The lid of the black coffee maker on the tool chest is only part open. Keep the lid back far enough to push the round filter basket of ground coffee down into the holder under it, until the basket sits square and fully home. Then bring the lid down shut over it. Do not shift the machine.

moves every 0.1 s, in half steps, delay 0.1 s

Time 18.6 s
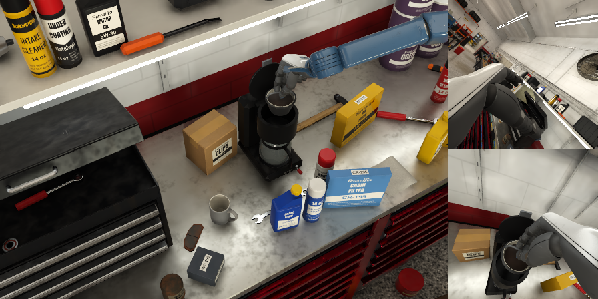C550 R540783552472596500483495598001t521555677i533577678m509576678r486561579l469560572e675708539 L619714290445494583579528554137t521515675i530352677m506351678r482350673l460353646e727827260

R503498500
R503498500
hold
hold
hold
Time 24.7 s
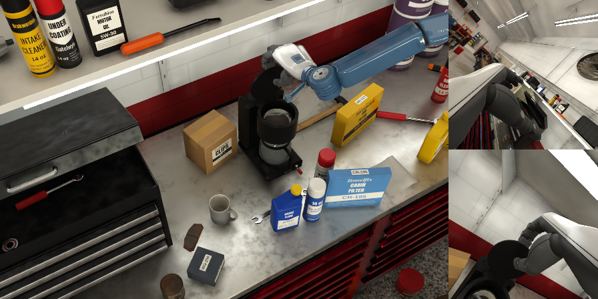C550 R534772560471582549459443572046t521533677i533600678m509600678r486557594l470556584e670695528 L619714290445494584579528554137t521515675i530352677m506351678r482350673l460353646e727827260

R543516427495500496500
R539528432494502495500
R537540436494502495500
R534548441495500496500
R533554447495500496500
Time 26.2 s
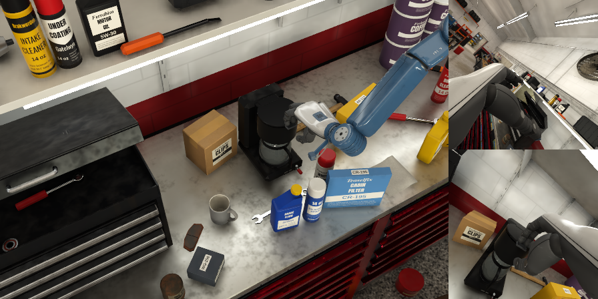C550 R552808528477588541457453577046t521533677i533600678m509600678r486557594l470556584e661704528 L619714290445494583579528554137t521515675i530352677m506351678r482350673l460353646e727827260

hold
hold
R508478494t500498500i500502500m500501500
R511456487t500494500i500505500m500505500
R517430475t500491500i500509500m500508500
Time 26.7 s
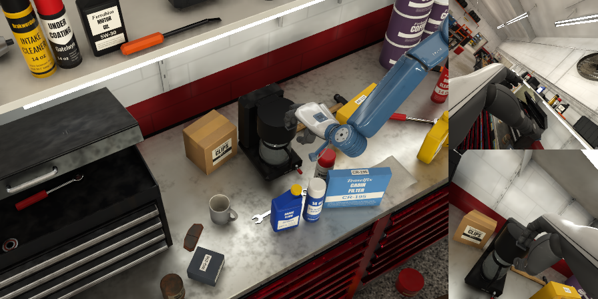C550 R552806527477588541457453577048t521532677i533601678m509602678r486557594l470556584e662702528 L619714290445494583579528554137t521515675i530352677m506351678r482350673l460353646e727827260

R524416465t500489500i500510500m500510500
R529408454t500489500i500511500m500510500
R532410449499500498500t500489500i500511500m500511500
R531414448t501492500m500508500
R526422451
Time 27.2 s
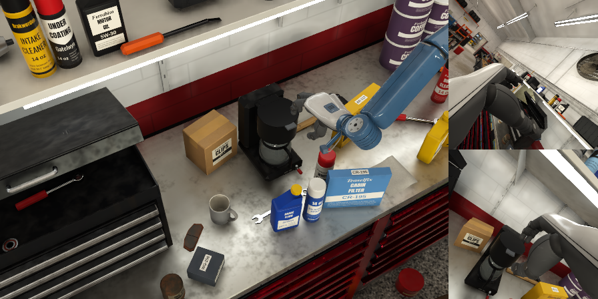C550 R558787518476588541457453577077t521517677i533616678m509616678r486557594l470556584e669692525 L620714290445494583579528554137t521515675i530352677m506351678r482350673l460353646e727827260

R522438462
R516456474t500499500
R511478487
R506490495
hold
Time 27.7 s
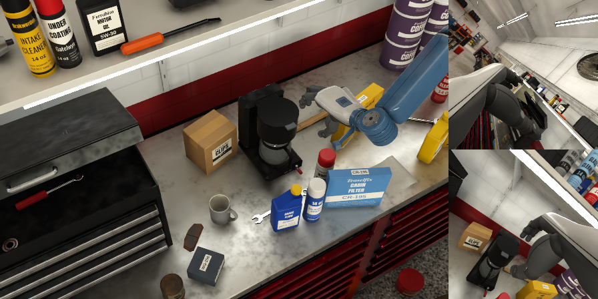C550 R562774510477588541456453577086t521512677i533620678m509620678r486557594l470556584e674685522 L619714290445494583579528554137t521515675i530352677m506351678r482350673l460353646e727827260

hold
hold
hold
R505496496
R505496496
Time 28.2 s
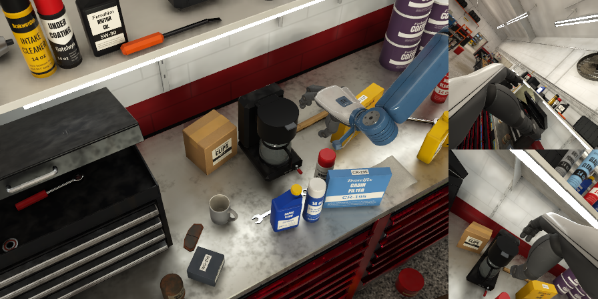C550 R562773509477588541456453577086t521512677i533620678m509620678r486557594l470556584e674685522 L619714290445494583579528554137t521515675i530352677m506351678r482350673l460353646e727827260

R505496496
hold
hold
hold
hold
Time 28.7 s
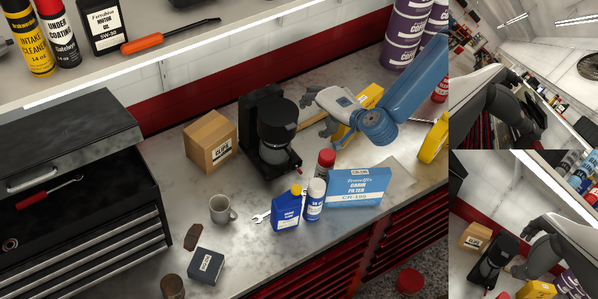C550 R562773509477588541456453577086t521512677i533620678m509620678r486557594l470556584e674685522 L619714290445494583579528554137t521515675i530352677m506351678r482350673l460353646e727827260

hold
hold
hold
hold
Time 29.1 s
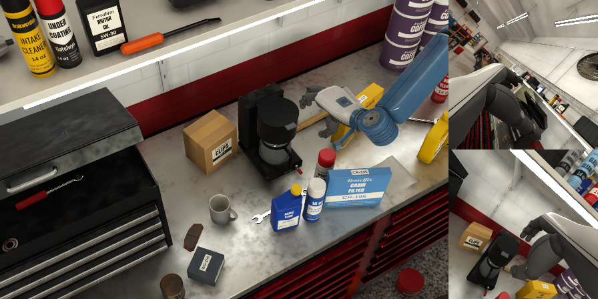C550 R562773509477588541456453577086t521512677i533620678m509620678r486557594l470556584e674685522 L619714290445494583579528554137t521515675i530352677m506351678r482350673l460353646e727827260

hold
hold
hold
hold
hold
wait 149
done
